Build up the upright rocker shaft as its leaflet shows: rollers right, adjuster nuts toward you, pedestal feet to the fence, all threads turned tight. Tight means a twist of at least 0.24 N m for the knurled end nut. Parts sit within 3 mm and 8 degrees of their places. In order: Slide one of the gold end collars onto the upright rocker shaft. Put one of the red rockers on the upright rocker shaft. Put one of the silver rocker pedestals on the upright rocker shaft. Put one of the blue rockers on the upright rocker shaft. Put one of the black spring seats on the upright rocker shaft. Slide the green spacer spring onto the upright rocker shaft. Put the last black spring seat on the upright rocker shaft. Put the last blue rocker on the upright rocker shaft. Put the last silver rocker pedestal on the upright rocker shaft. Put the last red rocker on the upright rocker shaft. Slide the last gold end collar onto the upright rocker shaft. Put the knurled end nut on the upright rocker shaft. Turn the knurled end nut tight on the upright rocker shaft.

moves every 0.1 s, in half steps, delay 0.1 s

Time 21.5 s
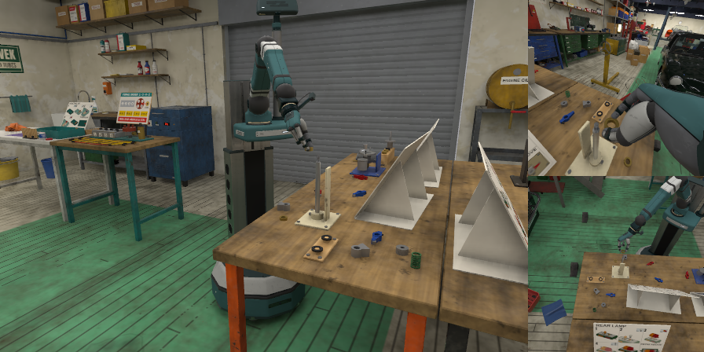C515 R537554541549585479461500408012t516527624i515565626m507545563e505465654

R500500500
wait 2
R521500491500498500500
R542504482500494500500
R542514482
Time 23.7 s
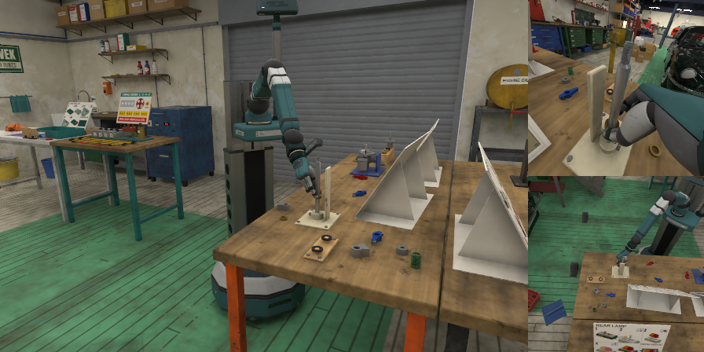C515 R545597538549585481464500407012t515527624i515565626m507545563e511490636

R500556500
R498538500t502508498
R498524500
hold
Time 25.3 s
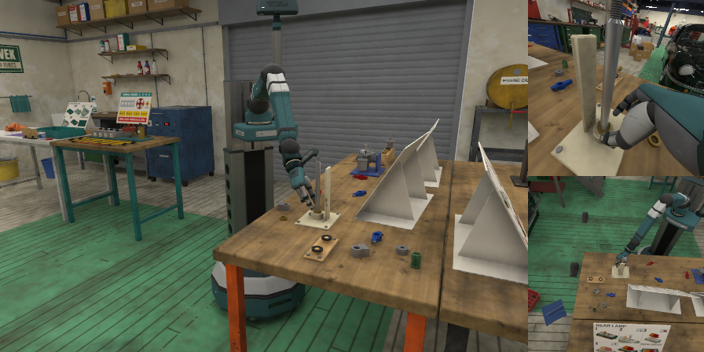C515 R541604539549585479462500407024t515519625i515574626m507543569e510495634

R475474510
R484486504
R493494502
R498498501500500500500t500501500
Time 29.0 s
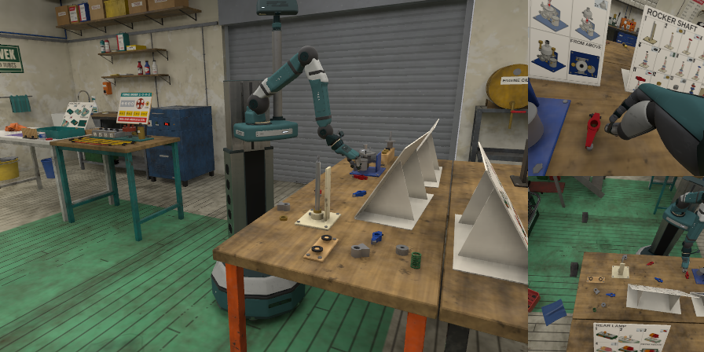C515 R610605662535591523557499418000t515537625i516557625m507543574e552474681

hold
hold
R508502527500494500500
R516504551500488500500
R520510569500484500500
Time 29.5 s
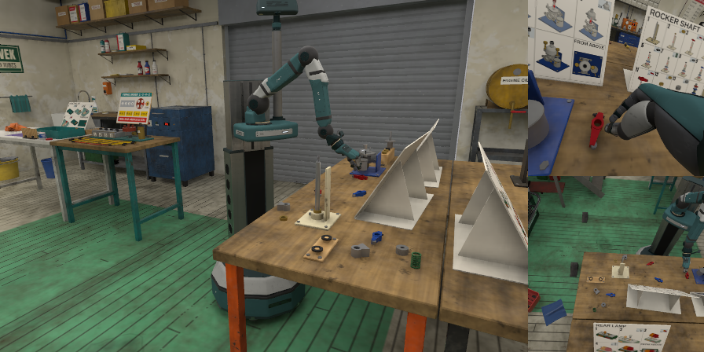C515 R611605665534591525559500419000t515537625i516557625m507543574e553474682

R518516566502486500500
R513532547502490500500
R505544522
R494540500500500500500
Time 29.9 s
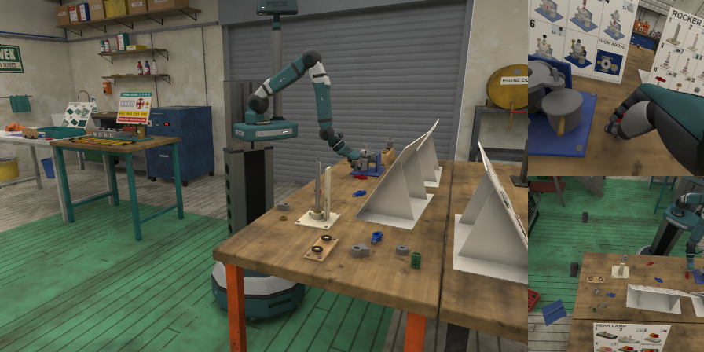C515 R614610676532591528565500424000t515537625i516557625m507543574e557477687

R484524488500504500500
R476510482500506500500
R472502479500508500500
R474500473500508500500
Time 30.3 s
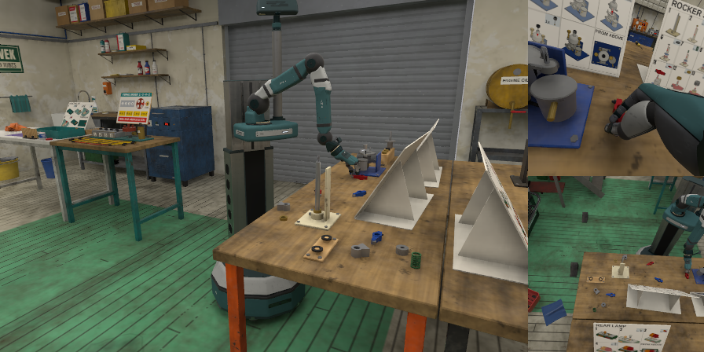C515 R611615674533591527563500423000t515537625i516557625m507543574e560481685

R479500470500508500500
R483500469500508500500
R489500470500508500500
R494500476
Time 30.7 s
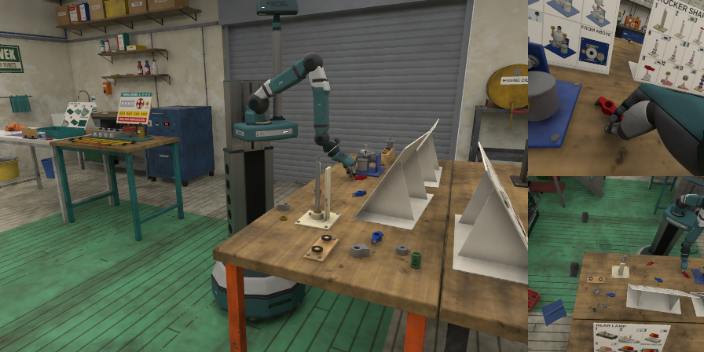C515 R607614668534591525559500419000t515537625i516557625m507543574e558481682

R496500483
R498500491500502500500
hold
hold
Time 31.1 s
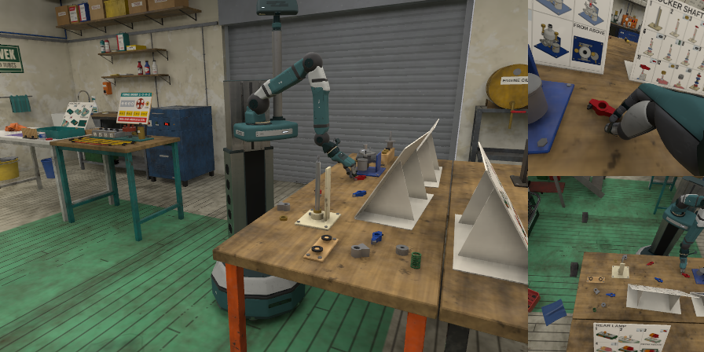C515 R606615665535591524557500418000t515537625i516557625m507543574e557481680

hold
R497474503t500493500i499507500
R495450505500500498500t500481500i499519500
R500452494504508493500t500481500i499519500
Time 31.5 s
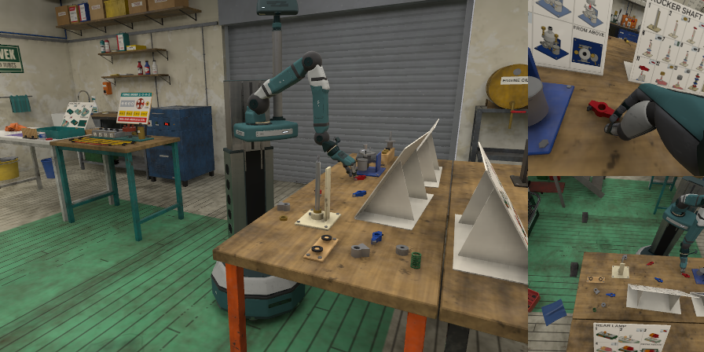C515 R606611665535590524557500418002t515534625i516560625m507543574e557480680

R505474481507516487500
R510492476508518485500i500505500
R507498479507514489500
R503500486504508493500
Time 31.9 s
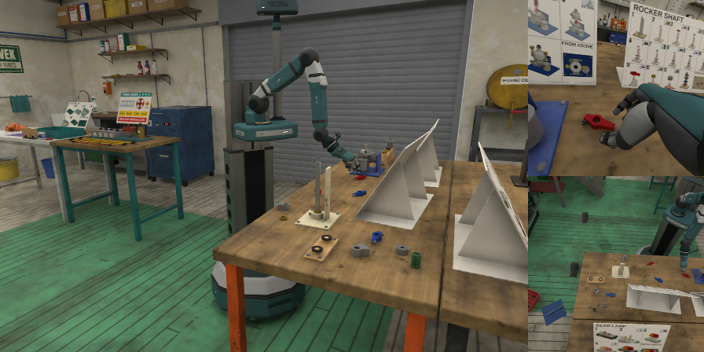C515 R608606662544586524549500413027t515518625i515576625m507543574e553476680

R502500492503504497500
R501500496500502498500
hold
hold
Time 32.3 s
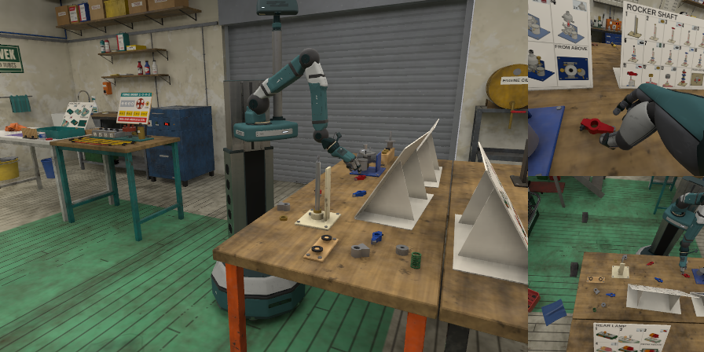C515 R608606660547585524546500411027t515517625i515576625m507543574e554477679

hold
hold
R522514512500496500500
R542528521500492500500
R542538521500492500500
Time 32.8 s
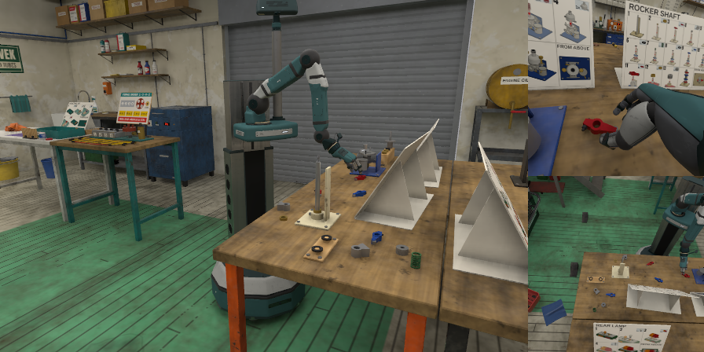C515 R611608662547585525548500412027t515517625i515576625m507543574e555478679

R528536513500496500500
R515526508500498500500
R507516504
R504508501500500500500
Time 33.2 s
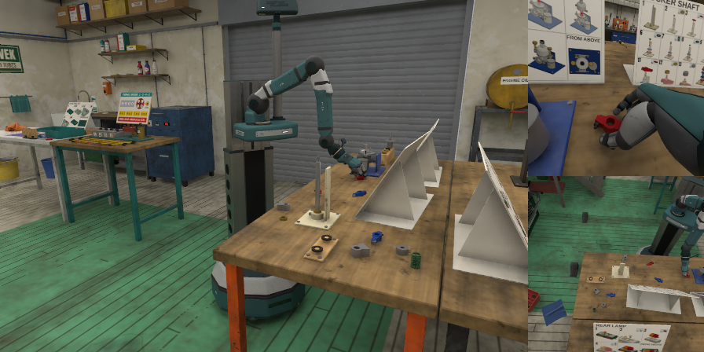C515 R616614664546585527551500414027t515517625i515576625m507543574e560485680

R500502500
hold
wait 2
Rt500508500i500495500
hold
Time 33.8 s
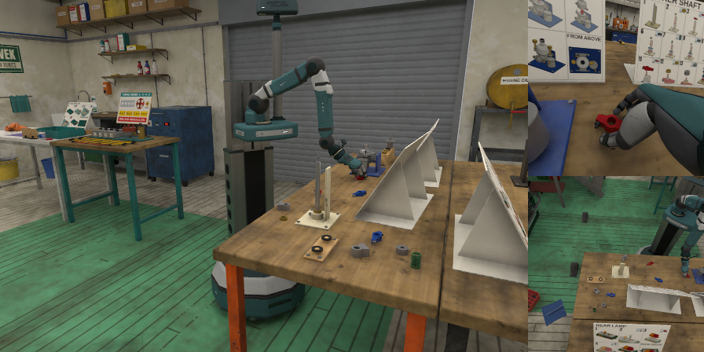C515 R616615664546585527551500414027t515517625i515576625m507543574e561486680

Ri500495500
Rt500506500i500495500
Rt500505500i500495500
Rt500505500i500495500
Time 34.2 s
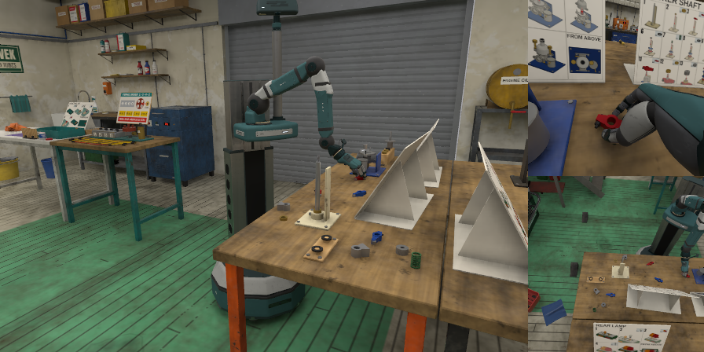C515 R616615664546585527550500414015t515526625i515570626m507543574e561486680

Rt500502500i500494500
Rt500505499i500495499
Rt501512496i502488496m500500498
Rt502520493i503482494m500500497
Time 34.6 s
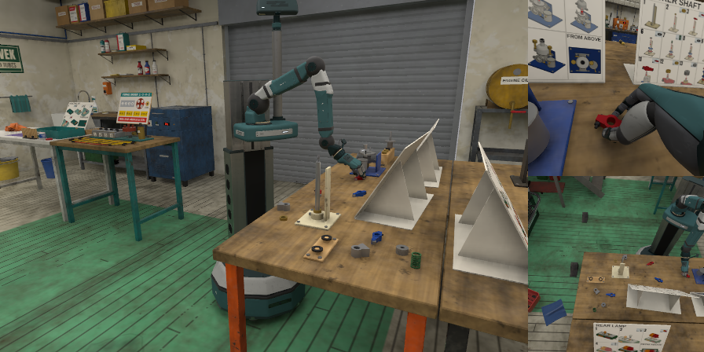C515 R616615664546585527550500414012t515528625i515567626m507543574e561485680

Rt502520493i503482494m500500497
Ri502481494m500500497
Rm500500497
Rm500500497
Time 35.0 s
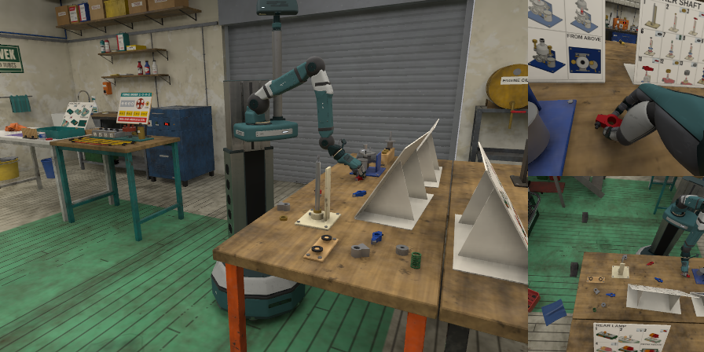C515 R616615664546585527550500414010t515530624i516566625m507543571e561486680

Rm500500497
R500486500
R500464500m500500497
R496436491500502500500
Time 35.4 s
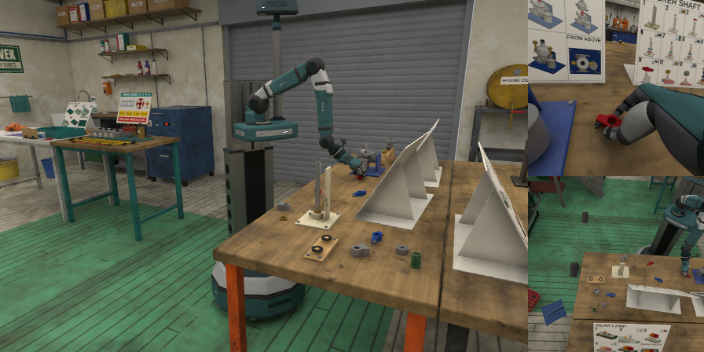C515 R616613664546585527550500414010t515530624i515566625m507543567e560485680

R488418474500506500500m500500497
R479418451500512500500
R468432428500516500500
R462446414500520500500m500501499
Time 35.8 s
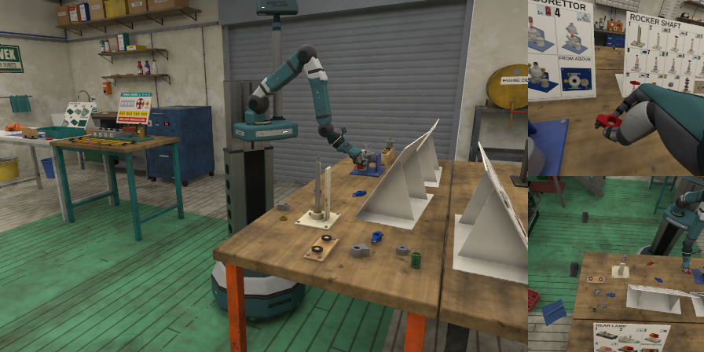C515 R613598657548585524545500411010t515530624i515566625m507543564e551472681

R454452410500522500500
R451452409500522500500
R446452412500522502500
R443452414500522502500
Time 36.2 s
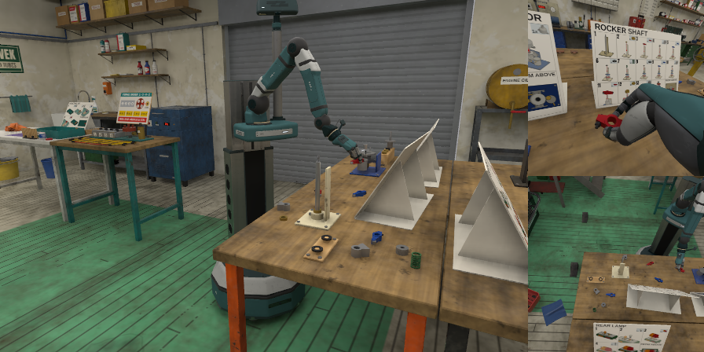C515 R604588639551585517531500405010t515530624i515566625m507544563e540465678

R439452415500522500500
R436452418500522500500
R432452419500522500500
R429452422500522500500
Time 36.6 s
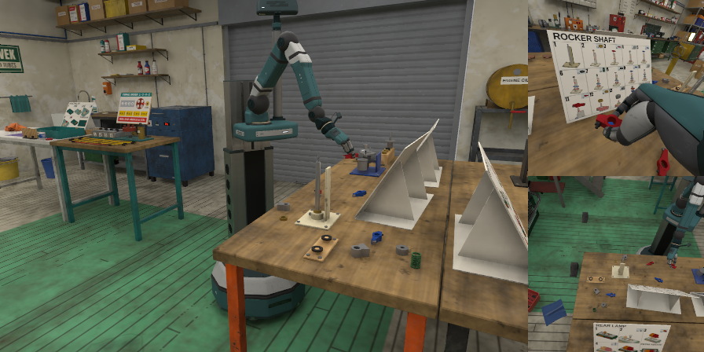C515 R593578623553585509516501401010t515530624i515566625m507544563e529458676

R426450424498522501500
R423450427498522501500
R420452431500522500500
R417452436500522500500
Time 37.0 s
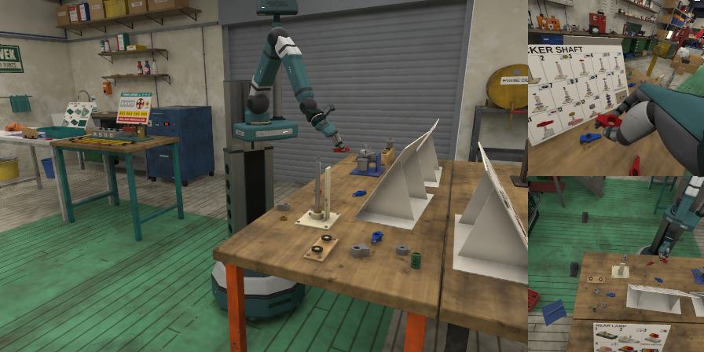C515 R578568608553585501501500400010t515530624i515566625m507544563e518453677

R415452437500522502500
R413452437500522502500
R415456435500522500500
R421462429500520500500
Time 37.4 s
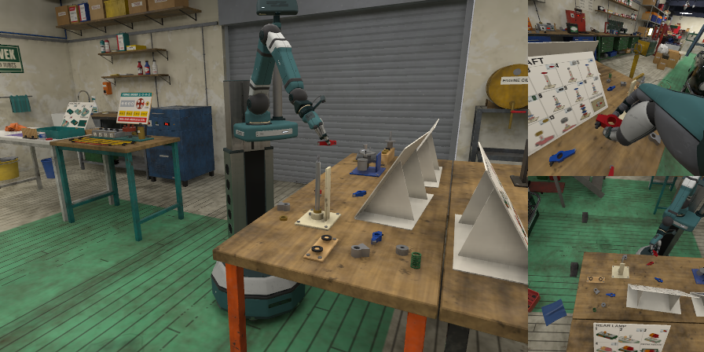C515 R561558595553585493485501401010t515530624i515566625m507544563e509450680

R430470419500520502500
R439480406500518502500t501518494m500501499
R450490397500516500500
R457498392498514500500
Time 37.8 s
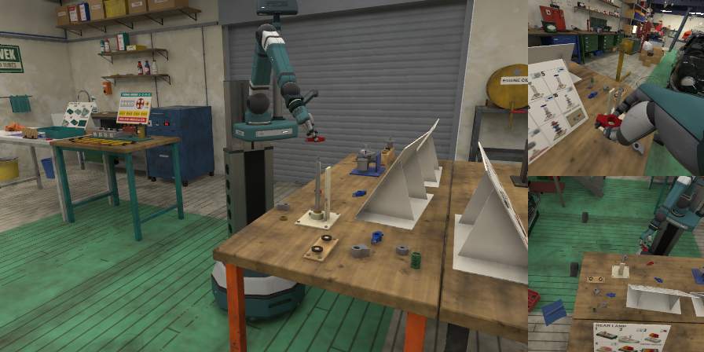C515 R548552578551585486472501404011t515530624i515566625m507545563e505450677

R459502393498512500500
R458502395498512500500
R456502396500512500500
R459504409500510500500
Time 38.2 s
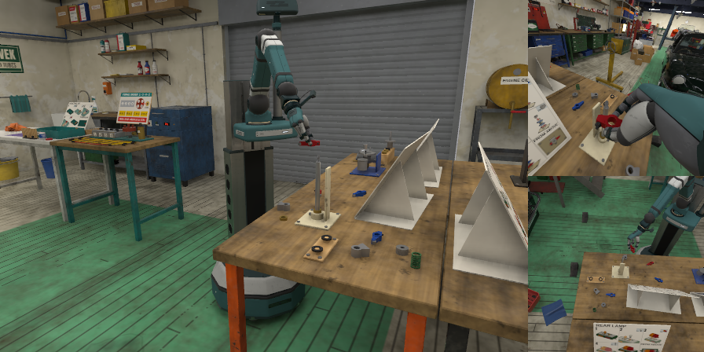C515 R540553556550585481464501407011t515530624i515566625m507545562e505457665

R466504430498508500500
R474502454
R484500473498502500500
R491500487
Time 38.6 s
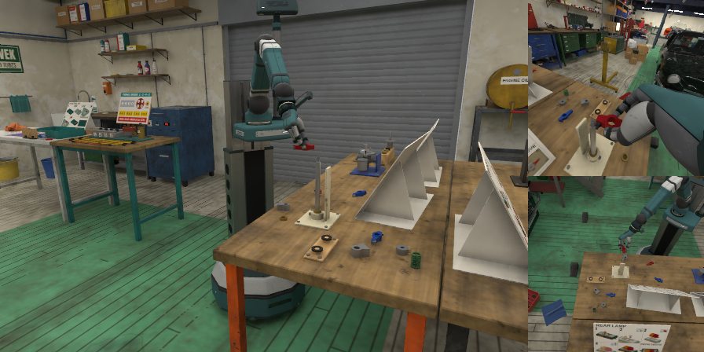C515 R535553544549585479459501409011t514530624i515566625m507545562e504463656

hold
R498498500498500500500
hold
R500500500500500500500
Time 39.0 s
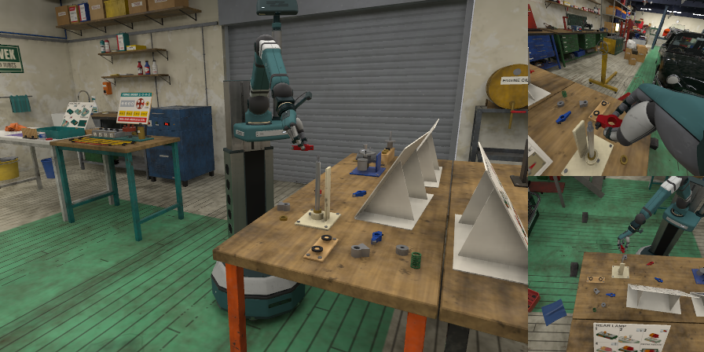C515 R534553542548585478459500409011t514530624i515566625m507545562e503464655

hold
hold
R500498500
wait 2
R521500491500498500500
R541502484500494500500
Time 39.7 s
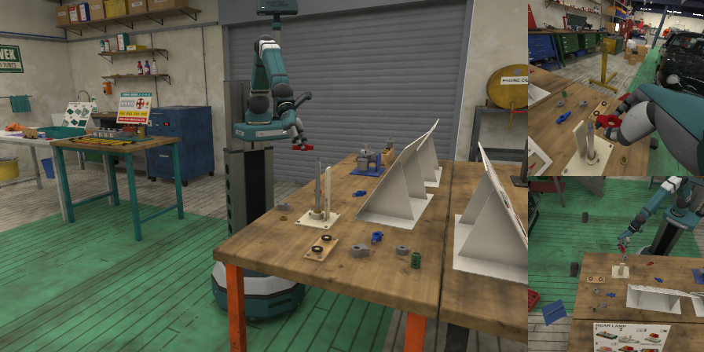C515 R534553542548585478459500409011t514530624i515566625m507545562e503464655

R552506480500492500500
R550510482500492500500
R532516487
R514524495
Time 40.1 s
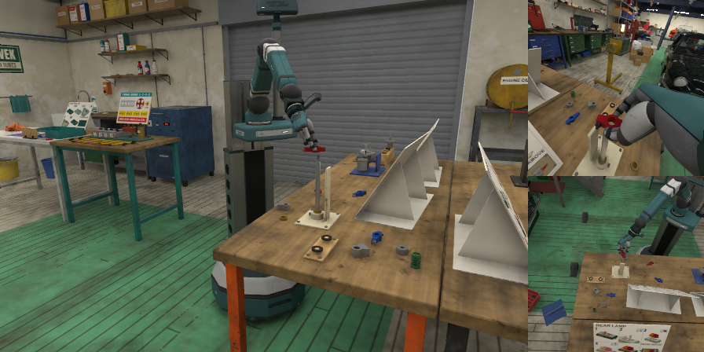C515 R543554539549585480463500407011t514530624i515566625m507545562e507468651

R504528499
R502528500
R502528500
R500530502
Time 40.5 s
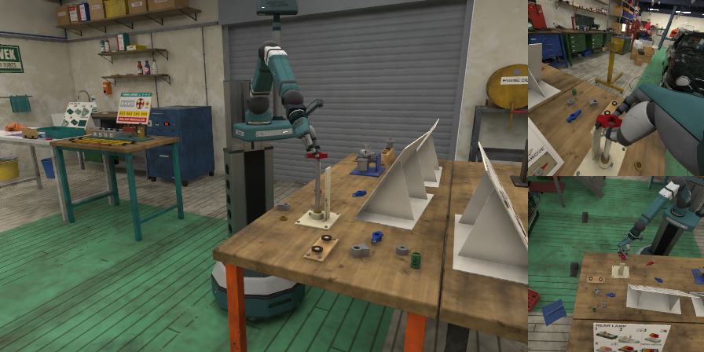C515 R545560538550585481464500407011t514530624i515566625m507545562e508471649

R500534502
R498542500
R500556500
R500570498
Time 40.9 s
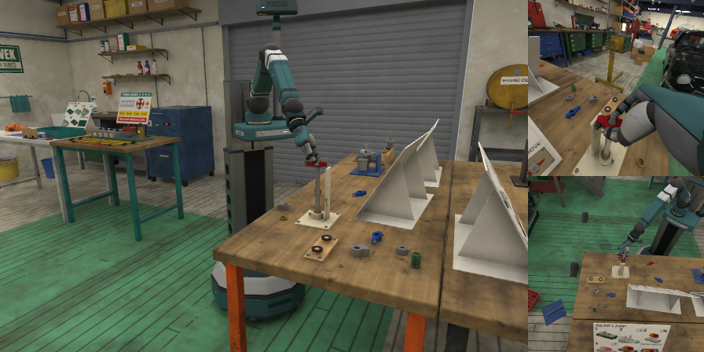C515 R545568538550585481464500407011t514530624i515566625m507545562e509474646

R500576500
R500578500
R500576500
R500576500
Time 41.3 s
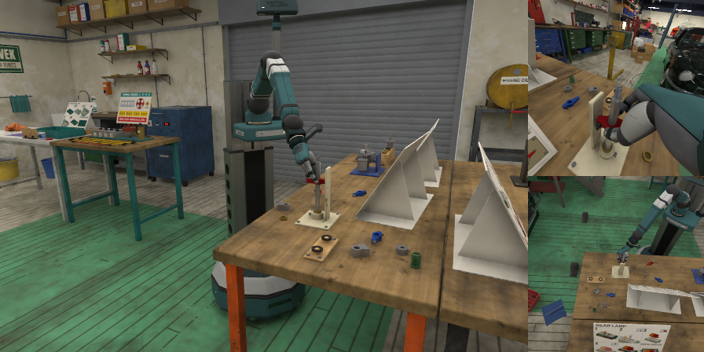C515 R545583538550585481464500407011t514530624i515566625m507545562e510481641

R500576500t504518495
R500574500
R500564500
R500552500
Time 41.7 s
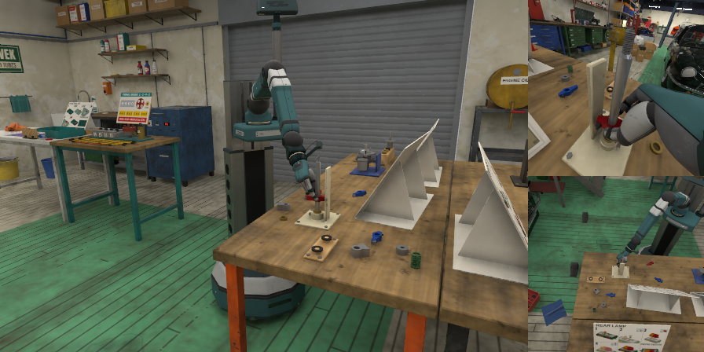C515 R545599538550585481464500407011t514530624i515566625m507545562e512491636

R500534500
R500518498
R500508500
hold
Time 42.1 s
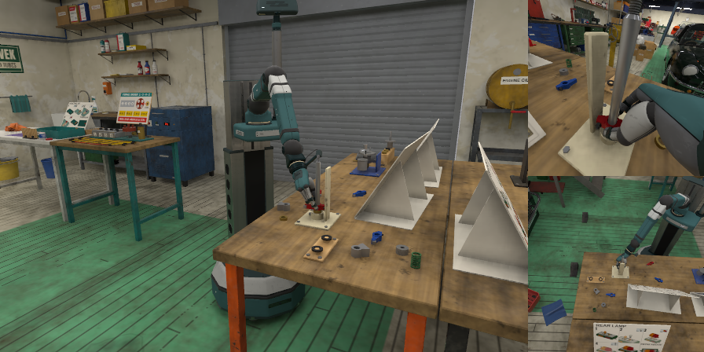C515 R545605538550585481464500407011t514530624i515566625m507545562e512497634

hold
Rt502514496i502486496
R500502498t501505499i501495499
Rt500499500i500501500
Rt500497500i500503500
Rt500495500i500505500
R498500501t500491500i500508500m500499505
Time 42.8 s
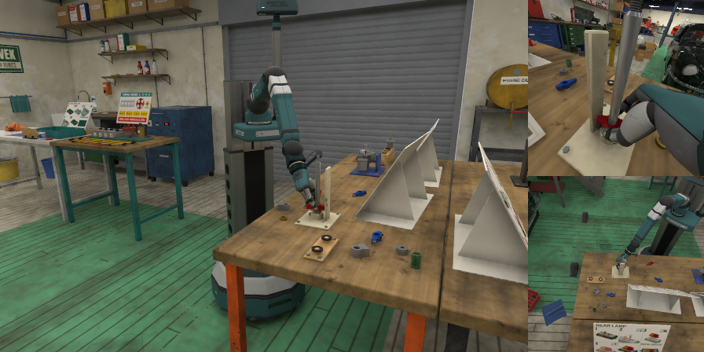C515 R545605538550585481464500407015t514527624i515569625m507545562e512497633

R479498503500502500500i500505500m500498507
R460498504500506500500t501496500i500502500m500499508
R451498492500508500500m499500506
R455500474500508500500m499500505
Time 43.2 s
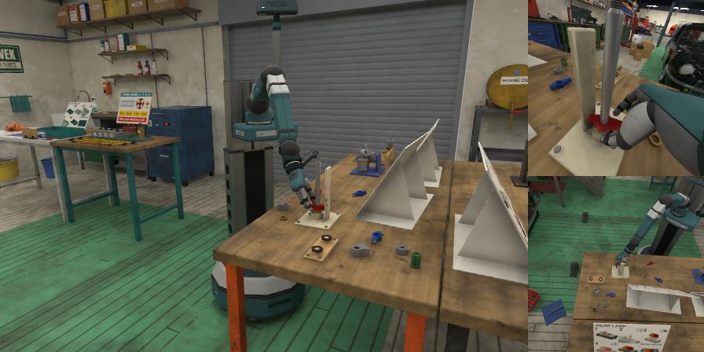C515 R539605538549585479461500408024t515519624i515574625m507543570e510496633

R469502459500506500500
R481500452500504500500m500500502
R494498457
R504498468
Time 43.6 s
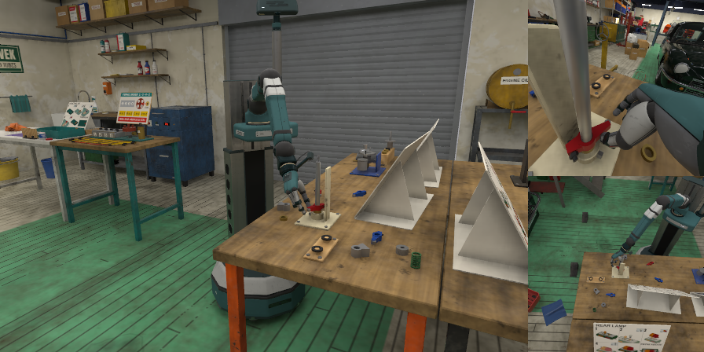C515 R534605530548585478458500409024t515520624i515574625m506543573e507500631

R505500481
R502498490
R499498498
R493494502
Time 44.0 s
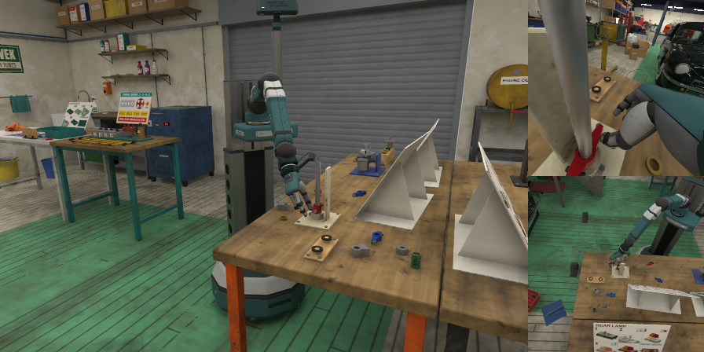C515 R535605527548585478458500409024t515520624i515574625m506543574e507503630

R485478511500502500500
R477462519
R478454521500502500500
R483460520500502500500
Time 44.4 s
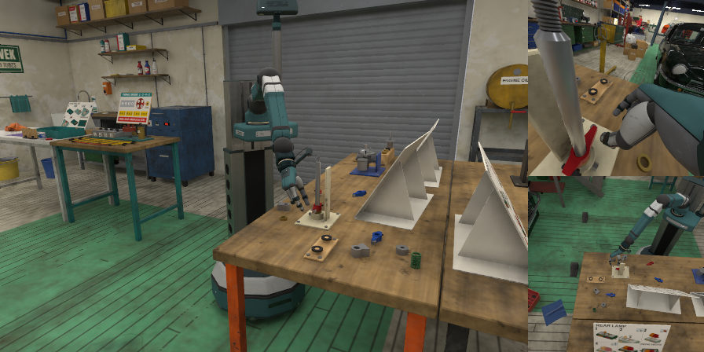C515 R531600529548585477457500410024t515520624i515574625m506543574e506498632

R491472512
R496484507
R499494504
hold
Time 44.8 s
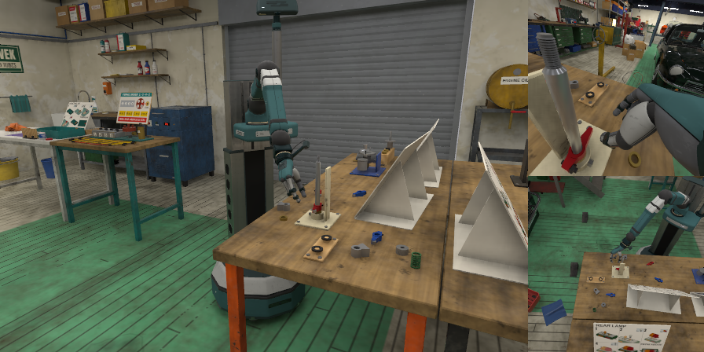C515 R530595532548585476456500410024t515520624i515574625m506543574e505492634

R500500500
hold
R499502504t500506500i500494500
R488506524501500502500t500512500i500488500
R474512547503500505500t500512500
R462516569503500505500t500511500i501488500
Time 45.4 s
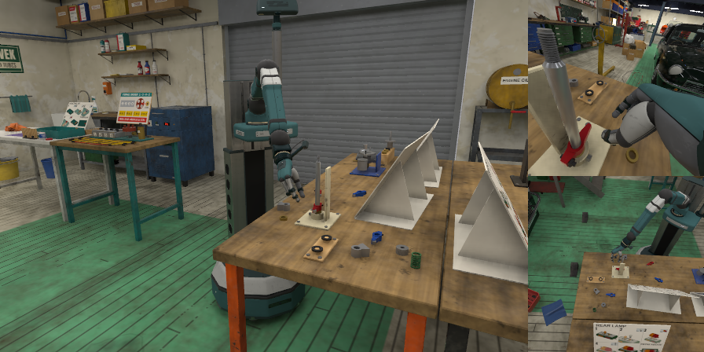C515 R528596535547585477456500410013t515527624i515567625m506543574e505490635

R459520582502498507500t500501499i500497499
R457522588504498507500t500507498i501491498m500500499
R457524588504498507500t500501500i500499500m500500501
R460524587504498507500t500507498i501493498m500500499
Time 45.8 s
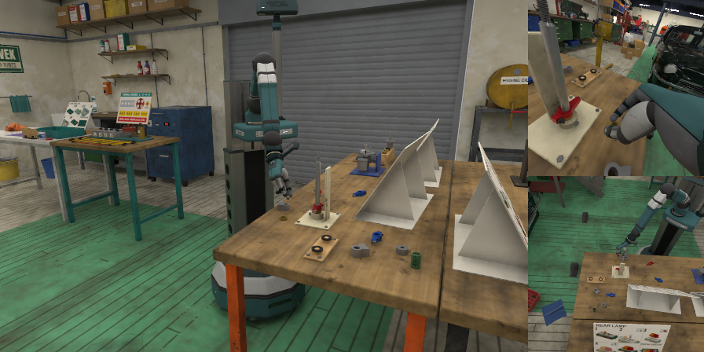C515 R521599549543588479457500410003t515533624i516559625m506544574e501483638

R465522582504498507500t501512496i502488496m500500497
R473516565505498505500t500499500i500501500m500500501
R483512545t500502500i500498500m500500499
R489508526501500502500t500497502i499505502m500500502
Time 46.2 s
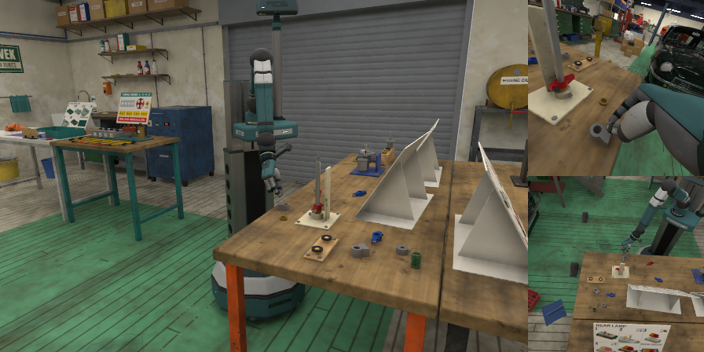C515 R513603566539590481457500410000t516540622i517552623m506543572e499478641

R495504513t500501500i500499500
R497502505t500498502i500504502
Rt500503499i500497499m500500499
R500500500t500498501i500503501m500500501
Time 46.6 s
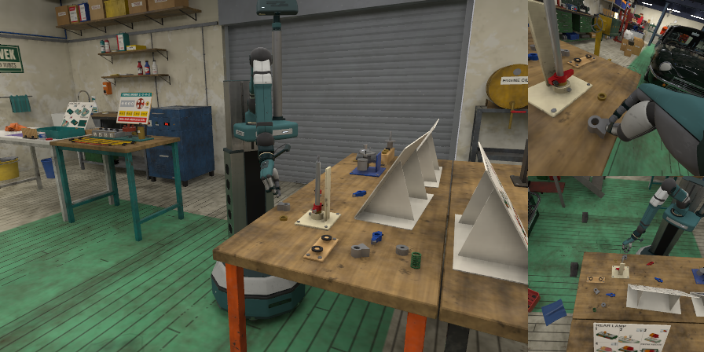C515 R512605570538590482457500409000t515538624i516555625m506543574e498478642

hold
Rm500500501
hold
hold
R497504470
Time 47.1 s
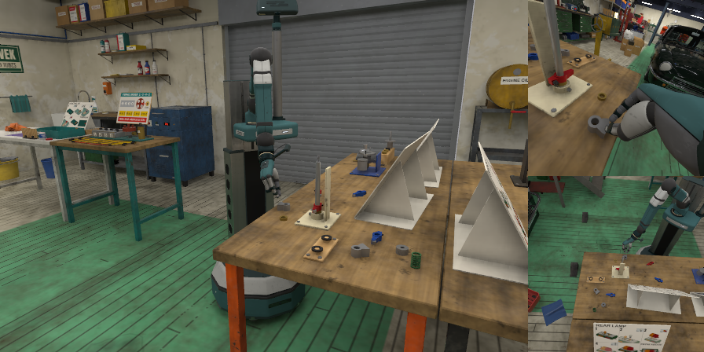C515 R512604570538590482458500409000t515537624i516557625m506543575e498478642

R494508441500502500500
R494524435
R494536449
R495538480
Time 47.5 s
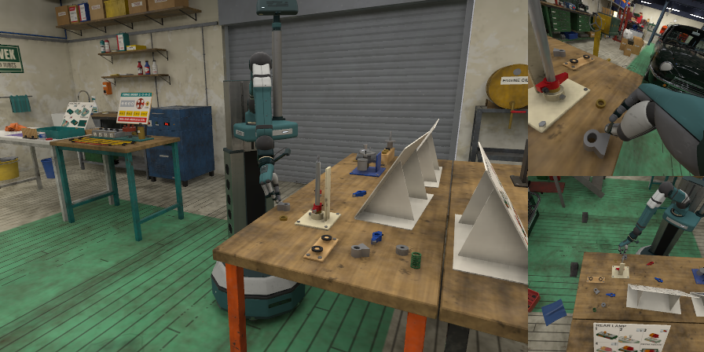C515 R511608559538591482457500410000t515537624i516557625m506543574e498482638

R496528507500500500500
R493516529
R491506537500502500500
R492500539
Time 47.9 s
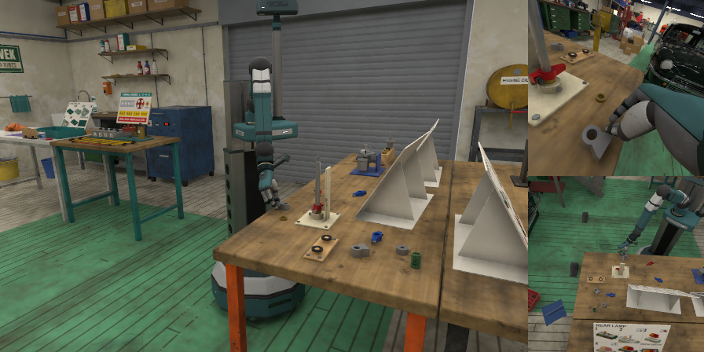C515 R510613561538591482456500410000t515537624i516557625m506543574e497487636

R499500539500500500500
R506500541500498500500
R513500538500496500500
R520500536500496500500
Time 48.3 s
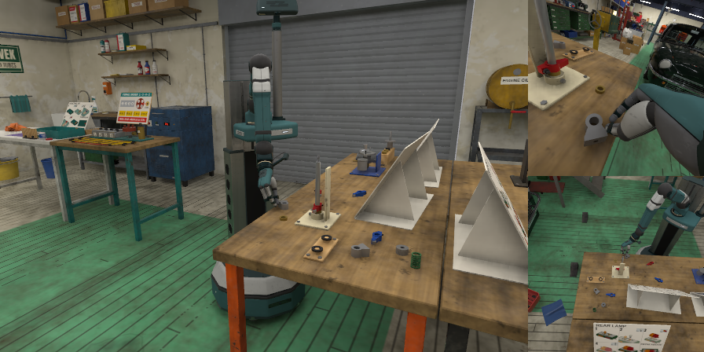C515 R510613569538591482457500410000t515537624i516557625m506543574e497485637

R523502533500496500500
R523500533500494500500
R523500533
R523500531500494500500
